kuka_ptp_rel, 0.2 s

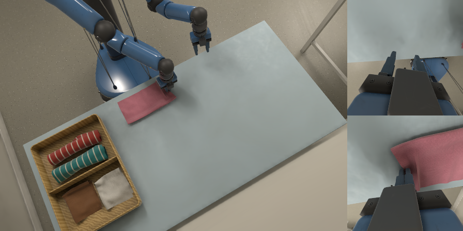R joints -33 46 38 -2 -85 33, 584 99 18, 1 -4 -100, 0 -100 4, 6. L joints 17 15 107 4 -110 -31, 524 340 112, 21 0 -98, -25 -97 -6, 49. Torso joints 671. Base. Camera 1137 -102 1318, -29 11 -95, 48 88 -4

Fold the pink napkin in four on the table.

R: PTP_REL {A1 -0.05, A2 -0.13, A3 0.91, A4 -0.40, A5 -1.01, A6 0.07}
R: GRIP(4.8)
